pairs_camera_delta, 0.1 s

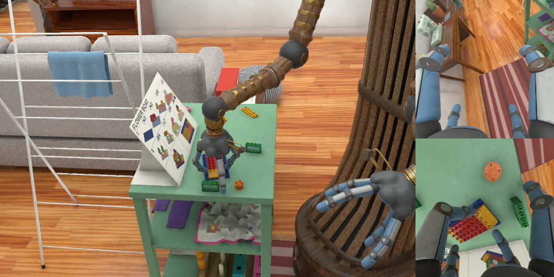R 32 110 1710, 4 74 67, -98 17 -13, 64, tips 0 -43 178, 117 0 176, -1 41 177, -117 0 176. L 343 211 1107, -71 62 34, -17 -61 77, 195, tips 0 110 179, 110 0 179, 0 -110 179, -110 0 179. Base. Camera 1869, -7 -82 -57

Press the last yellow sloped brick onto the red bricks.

R: position x=+0 y=-6 z=-1 rotation rx=-3.6 ry=+3.0 rz=+1.5 grip=+5 thumb thumb_x=+0 thumb_y=-2 thumb_z=+1 index index_x=+16 index_y=+0 index_z=-8 middle middle_x=+1 middle_y=+4 middle_z=+1 ring ring_x=-17 ring_y=+0 ring_z=-10 | L: position x=+0 y=+0 z=+0 | base forward=+0 left=+0 turn_left=+0.0
